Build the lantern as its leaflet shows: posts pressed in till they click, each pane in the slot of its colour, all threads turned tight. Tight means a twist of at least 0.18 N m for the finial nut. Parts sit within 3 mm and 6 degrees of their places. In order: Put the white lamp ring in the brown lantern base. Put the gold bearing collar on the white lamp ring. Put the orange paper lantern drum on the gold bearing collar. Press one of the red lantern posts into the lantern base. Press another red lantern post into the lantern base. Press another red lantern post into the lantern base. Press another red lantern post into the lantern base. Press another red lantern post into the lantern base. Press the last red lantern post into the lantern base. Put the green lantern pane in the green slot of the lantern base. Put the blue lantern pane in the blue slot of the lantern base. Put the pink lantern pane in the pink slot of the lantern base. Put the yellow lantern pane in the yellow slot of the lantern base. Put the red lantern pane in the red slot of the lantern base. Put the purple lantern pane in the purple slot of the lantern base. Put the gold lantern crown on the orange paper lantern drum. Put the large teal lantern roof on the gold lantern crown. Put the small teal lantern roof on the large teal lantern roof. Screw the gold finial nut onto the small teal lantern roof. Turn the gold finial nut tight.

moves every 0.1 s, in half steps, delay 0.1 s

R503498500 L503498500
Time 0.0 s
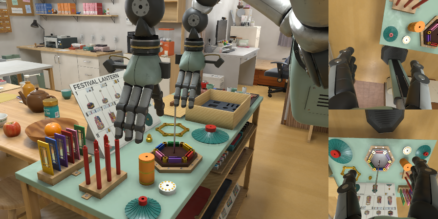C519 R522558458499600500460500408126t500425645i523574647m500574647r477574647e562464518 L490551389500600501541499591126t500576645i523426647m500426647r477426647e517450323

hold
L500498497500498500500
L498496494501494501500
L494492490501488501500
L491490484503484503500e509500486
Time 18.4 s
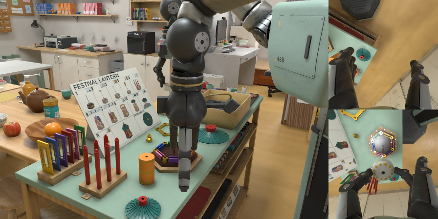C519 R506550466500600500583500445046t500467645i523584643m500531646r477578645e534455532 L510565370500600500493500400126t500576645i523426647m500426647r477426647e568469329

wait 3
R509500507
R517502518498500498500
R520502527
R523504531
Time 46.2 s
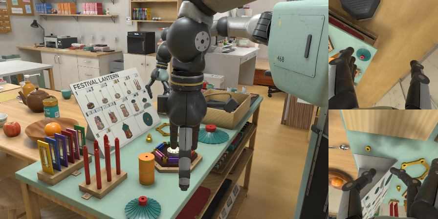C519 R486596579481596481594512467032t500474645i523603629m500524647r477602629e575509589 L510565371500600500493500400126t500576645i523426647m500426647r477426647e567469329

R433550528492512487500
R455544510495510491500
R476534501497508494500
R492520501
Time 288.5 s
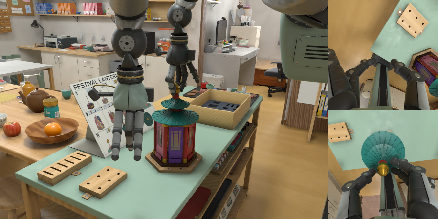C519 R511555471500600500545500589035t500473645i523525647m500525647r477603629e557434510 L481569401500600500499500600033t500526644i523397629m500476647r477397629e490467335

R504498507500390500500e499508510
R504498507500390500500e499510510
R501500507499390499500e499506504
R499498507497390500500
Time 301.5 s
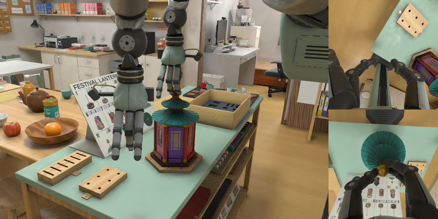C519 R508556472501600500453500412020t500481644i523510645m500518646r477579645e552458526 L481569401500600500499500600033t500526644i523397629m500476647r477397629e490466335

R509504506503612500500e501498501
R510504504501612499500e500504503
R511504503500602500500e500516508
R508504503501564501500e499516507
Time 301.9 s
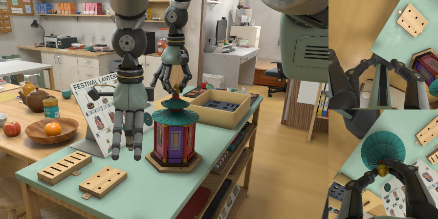C519 R509556473500600500403500476019t500481644i523510645m500518646r477578645e553458527 L481568401500600500499500600033t500526644i523397629m500476647r477397629e490466335

hold
hold
hold
R504502501500500500500t500507498i500496499m500494498
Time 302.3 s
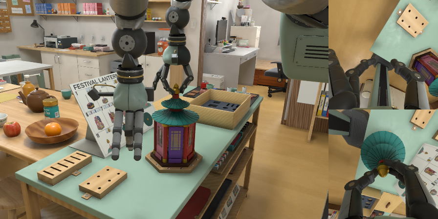C519 R510556473500600500400500504019t500481644i523510645m500518646r477578645e553459529 L481569401500600500499500600033t500526644i523397629m500476647r477397629e490466335

R504500501t500501500i500499500m500499500
Rt500499500i500501500m500501500
hold
Rt500499500i500501500
R503500503t500499500i500501500m500501500
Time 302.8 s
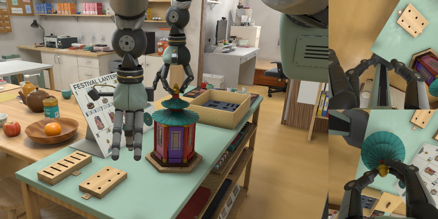C519 R510556473500600500400500505023t500479644i523512646m500520646r477578645e553459529 L481569401500600500499500600033t500526644i523397629m500476647r477397629e490466335

Rt500495500i500506500m500505500r500502499
Rt500492500i500513500m500507500r500512493
Ri500516500r500517491
Rt500497500i500511500m500502500r500516490
R503498500500494500500i500504501r500513491
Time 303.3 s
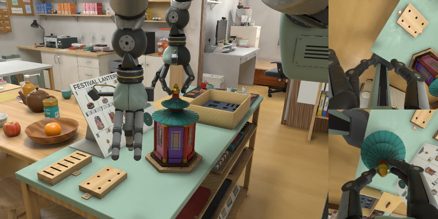C519 R510556474500600500400500505035t500473645i523522646m500526646r477588640e553459529 L481569401500600500499500600033t500526644i523397629m500476647r477397629e490466335

R501496499500464500500t500501500r500505496
R499496499499430499500r500508493
R497496500499404499500i500499500r500504497e499478484
R496498499499390501500i500499500r500504496
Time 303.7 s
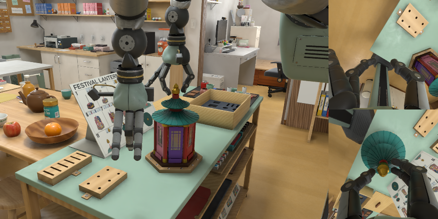C519 R509555473500600500402500478036t500472645i523527647m500526646r477599633e553458528 L481569401500600500499500600033t500526644i523397629m500476647r477397629e490466335

R499498496499386501500
R500498494500386500500r500502498e496474479
R499498496500384500500
R500498494497386500500e499476479
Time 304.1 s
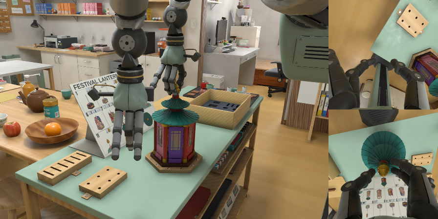C519 R508555473500600500443500418036t500472645i523526647m500526646r477602630e553452524 L481569401500600500499500600033t500526644i523397629m500476647r477397629e490466335

R503498494497386500500
R504498493499386501500e500474477
R507500493500386500500e500472475
R507498496500386500500e501474476
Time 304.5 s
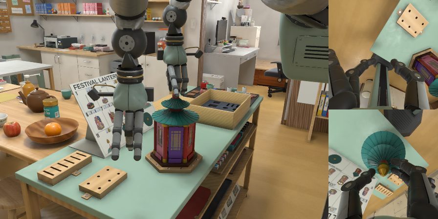C519 R508555471500600500537500407036t500472645i523526647m500526646r477603629e553446519 L480569401500600500499500600033t500526644i523397629m500476647r477397629e490466335

R507498496499386501500e504476479
R508498497497386500500e504476479
R510498499499386499500e504476479
R510498499499386501500e506474477
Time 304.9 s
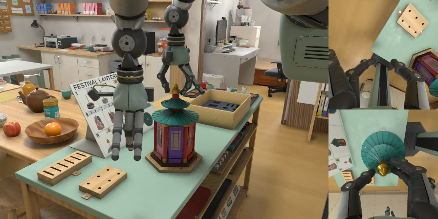C519 R509555470500600500595500468036t500472645i523526647m500526646r477603629e554440514 L481569401500600500499500600033t500526644i523397629m500476647r477397629e490467335

R510498501499386501500e507474479
R510498504499386501500e507476479
R510498504499384501500e506478477
R509498506500386500500e506480477
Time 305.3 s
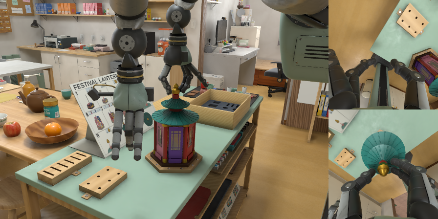C519 R510555470500600500586500552036t500472645i523526647m500526646r477603629e556434509 L481569401500600500499500600033t500526644i523397629m500476647r477397629e490466335

R507498507500386500500e506480475
R506498508497386500500e504490487
R504498507497386500500e503496497
R503498508499386501500e501494490
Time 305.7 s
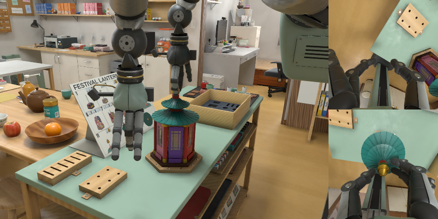C519 R511555471500600500516500599036t500472645i523526647m500526646r477603629e558430505 L481569401500600500499500600033t500526644i523397629m500476647r477397629e490466335

R503498508500384500500e499498496
R500498506500392500500t500501500i500498500m500499500e497500494
R500500503499432501500t500504500i500495500m500496500
hold
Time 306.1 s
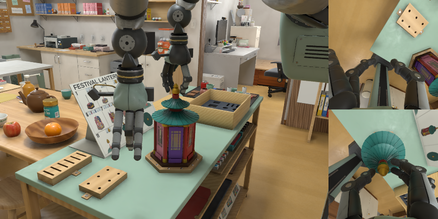C519 R511555473500600500444500583035t500472645i523526647m500526646r477603629e558429504 L481568401500600500499500600033t500526644i523397629m500476647r477397629e490466335

R504498501500496500500t500504500i500495500m500496500
Rt500504500i500495500m500496500
Rt500504500i500495500m500496500
Rt500504500i500495500m500496500
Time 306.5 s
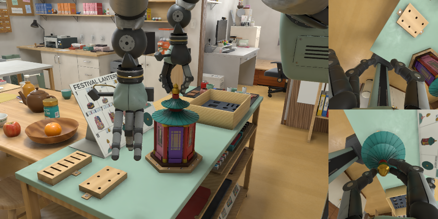C519 R511555473500600500428500570027t500477644i523520647m500521646r477603629e558429503 L481569401500600500499500600033t500526644i523397629m500476647r477397629e490466335

Rt500504500i500495500m500499500
Rt500501500i500495500m500501500
Rt500499500i500495500
Ri500498500
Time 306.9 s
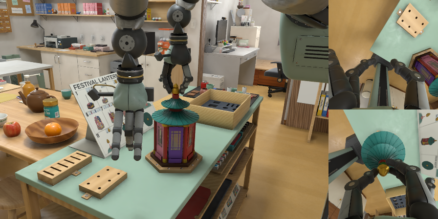C519 R511555473500600500429500570023t500480645i523514647m500520647r477603629e558429503 L481569401500600500499500600033t500526644i523397629m500476647r477397629e490466335

Rt500510497i500492497m500491498r500497502
Rt500519493i500486494m500484495r500494505
Rt500514495i500490495m500489496r500494505
R504498501500506500500t500515494i500489495m500488496r500494505
R504502499500536500500t500517493i500487494m500486495r500494505e492530540
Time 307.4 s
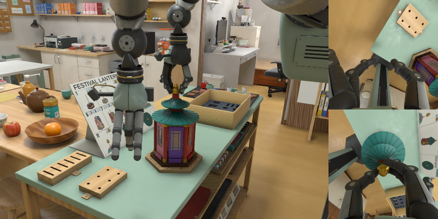C519 R511555473500600500429500570019t500481644i523511646m500519646r477598633e558429503 L480569401500600500499500600033t500526644i523397629m500476647r477397629e490466335

R506504497500568500500t500519492i500486494m500484494r500493505e486550562
R506504497500590500500t500520491i500485493m500483493r500493504
R504504496501606499500t500523489i500483492m500481492r500493504
R504502493501612499500t500525487i500482491m500479491r500493504
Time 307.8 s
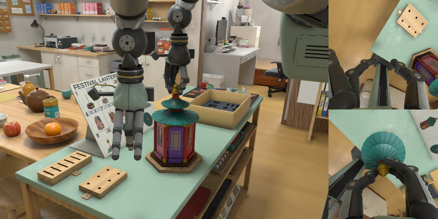C519 R511556472500600499466501594019t500482644i523511646m500518646r477590639e557435512 L481568401500600500499500600033t500526644i523397629m500476647r477397629e490466335

R503502494503612500500t500526487i500482491r500493504
R501504496501610501500m500478491r500493504
R501502496500612500500i500481491r500494503e490528513
R499502496500612500500
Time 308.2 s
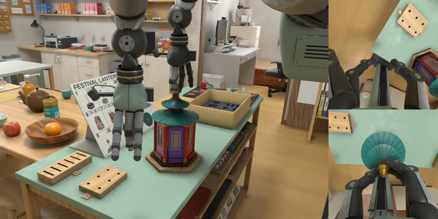C519 R511556471499600500547500589018t500482644i523511645m500518646r477582643e555441517 L480569401500600500499500600033t500526644i523397629m500476647r477397629e490466335

R497502497501612499500
R499502499501612499500
R497502500500612500500e490528510
R497502500500612500500
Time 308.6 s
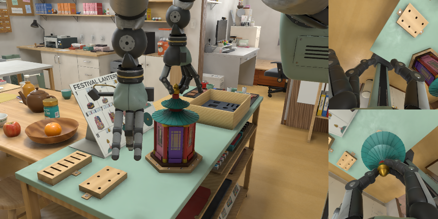C519 R510556470500600500597500524018t500482644i523511645m500518646r477579645e553447520 L481569401500600500499500600033t500526644i523397629m500476647r477397629e490466335

R497502503501612501500
R497502503503610500500
R499502504501610499500e494518503
R500502506500612500500
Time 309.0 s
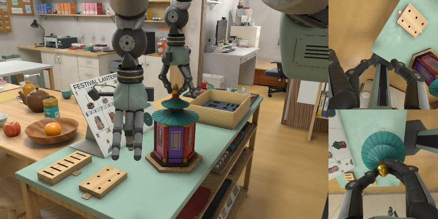C519 R509556470500600500588501453018t500482644i523511645m500518646r477579645e552453522 L481569401500600500499500600033t500526644i523397629m500476647r477397629e490466335

R500502506501612501500e497518508
R501502507500606500500
R501502507500602500500
R503502506500594500500e499512504
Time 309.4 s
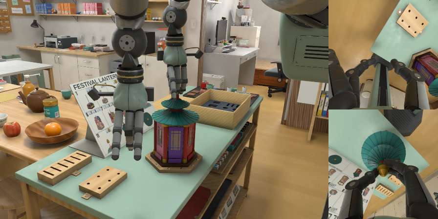C519 R508556471500600500516500401018t500482644i523511645m500518646r477579645e552456525 L481568401500600500499500600033t500526644i523397629m500476647r477397629e490466335

R503502506503590500500e500496497
R506502506503586500500
R506502506500580500500e501512510
R506502506500574500500i500482492r500499500e501504504
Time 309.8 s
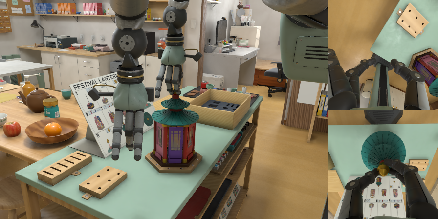C519 R508556472500600500457501410018t500482644i523510645m500518646r477579645e552458526 L481569401500600500499500600033t500526644i523397629m500476647r477397629e490467335

R507502504500572500500e500506503
R506502503501568501500e500496497
R506502503503562500500e500488494
R507502501501556499500
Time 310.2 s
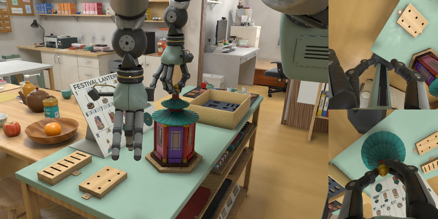C519 R509556473500600500413500451018t500482644i523510646m500518646r477578645e553458527 L481569401500600500499500600033t500526644i523397629m500476647r477397629e490467335

R506502503500550500500
R504502501500538500500e499506501
R504502501500528500500
hold
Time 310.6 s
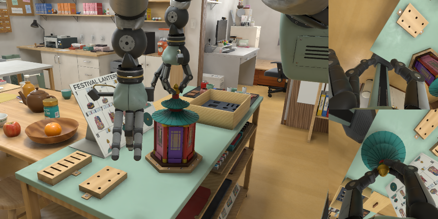C519 R509556473500600500401500484018t500482644i523510645m500518646r477578645e553458528 L481569401500600500499500600033t500526644i523397629m500476647r477397629e490467335

R503502500500506500500
hold
Ri500484492m500477490
Rt500520491i500488495m500483493
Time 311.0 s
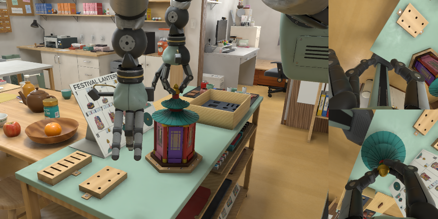C519 R509556473500600499400500490018t500482644i523510645m500518646r477578645e553458528 L481569401500600500499500600033t500526644i523397629m500476647r477397629e490467335

R503500500t500507497i500496498m500494498
R503498500t500499500i500501500m500500501
Rm500501500
Ri500501500
Rt500500499i500501500
Rt500498500i500503500m500502500r500502499
Rt500493500i500510500m500507500r500509496
Rt500491500i500516500m500508500r500513493
Rt500492500m500505500r500517490
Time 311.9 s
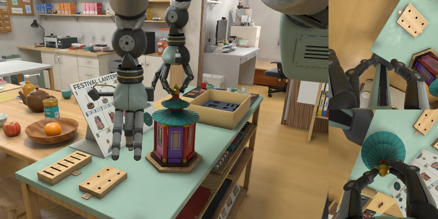C519 R509556473501600499400500491027t500478644i523515646m500523646r477580644e553458528 L481569401500600500499500600033t500526644i523397629m500476647r477397629e490467335

Rt500497500i500507500m500501500r500515490
Rt500501501i500501501m500498501r500511492
R504494501m500498500r500507494
R504490501
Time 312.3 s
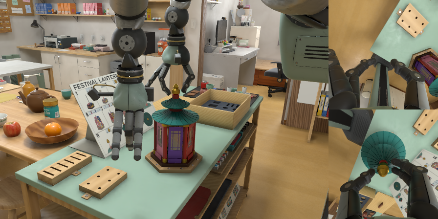C519 R509556473501600500400500491038t500471644i523527646m500527646r477597634e553458528 L481569401500600500499500600033t500526644i523397629m500476647r477397629e490467335

R501480501i500499500
R501468501
R504456501r500501499
R509450506e517458494
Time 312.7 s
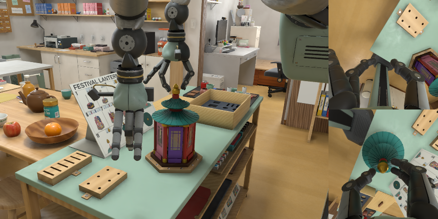C519 R509551474500600499400500491035t500473645i523526647m500526646r477602630e554456528 L480569401500600500499500600033t500526644i523397629m500476647r477397629e490467335

R520456523500502500500e533448504
R535468544t500498500i500501500m500502500e544466527
R553494563t500495500i500505500m500505500e554492551
R562516579t500491500i500508500m500508500
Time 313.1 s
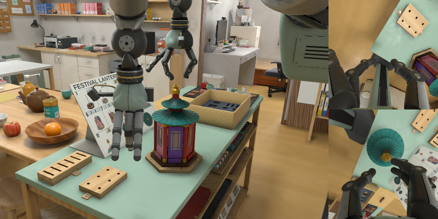C519 R513543478500600500400500492035t500473645i523526647m500526646r477602629e561447531 L480569401500600500499500600033t500526644i523397629m500476647r477397629e490467335

R571536587500500500500t500489500i500511500m500510500
R578546589t500488500i500512500m500511500
R582550590t500487500i500512500m500512500e581534566
R581550592t500487500i500512500m500512500e588532559
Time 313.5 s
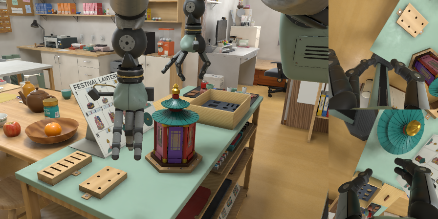C519 R525548494500600500400500492051t500465645i523534647m500534646r477603629e576452546 L481569401500600500499500600033t500526644i523397629m500476647r477397629e490467335

R579550590t500487500i500512500m500512500e593538553
R579550590t500487500i500512500m500512500e596546548
R572544583t500487500i500512500m500512500e591542537
R562538571t500487500i500512500m500512500e579536525
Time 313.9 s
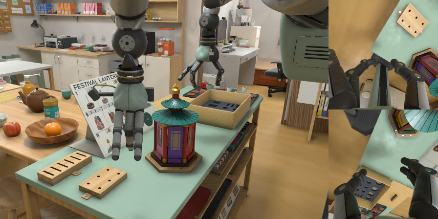C519 R543561518500600500400500492083t500449645i523550647m500550647r477603629e597460559 L481568401500600500499500600033t500526644i523397629m500476647r477397629e490467334

R550530555t500487500i500512500m500512500e565530517
R535522538t500488500i500511500m500512500e548520511
R521512521t500490500i500511500m500512500
R510504510t500492500i500509499m500509499
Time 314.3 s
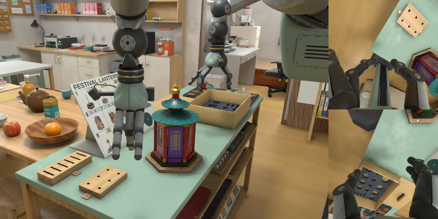C519 R554568531500600500400500492112t500435646i523565647m500565647r477603629e613467564 L481568401500600500499500600033t500526644i523397629m500476647r477397629e490467335

Rm500505500
R501498499500498500500t500495499
R501498499i500501500
hold
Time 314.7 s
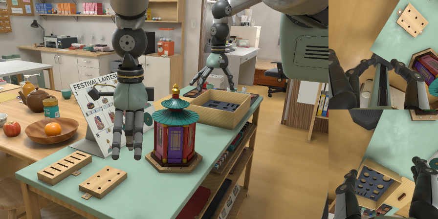C519 R555568532500600500400500491126t500427645i523573646m500574647r477603629e614468564 L481568401500600500499500600033t500526644i523397629m500476647r477397629e490467335

hold
hold
R500500497
hold
hold
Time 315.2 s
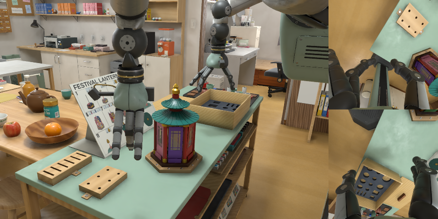C519 R555569532500600500400500491126t500424645i523574646m500574647r477603629e614468564 L481568401500600500499500600033t500526644i523397629m500476647r477397629e490467335

hold
hold
hold
hold
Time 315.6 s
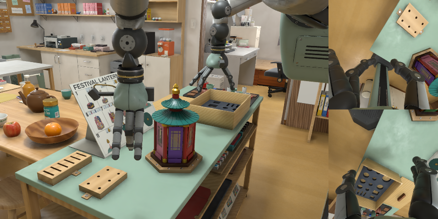C519 R554569532500600500400500491126t500424645i523574646m500574647r477603629e614468564 L481568401500600500499500600033t500526644i523397629m500476647r477397629e490467335

hold
R501498499
hold
hold
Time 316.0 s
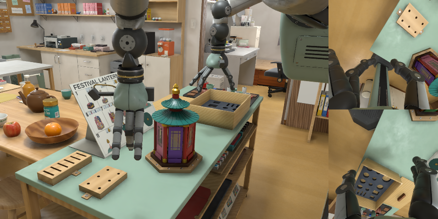C519 R554569532500600500400500491126t500424645i523574646m500574647r477603629e614468564 L481568401500600500499500600033t500526644i523397629m500476647r477397629e490467335

done
